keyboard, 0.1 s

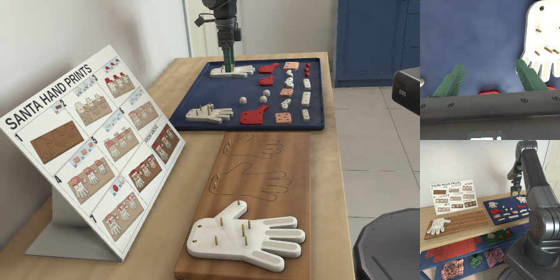R 22 424 1353, 0 100 -1, 14 0 99, 82. Base. Camera 497, -5 46 89, 99 10 0

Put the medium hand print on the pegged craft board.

> d1 f1 w23
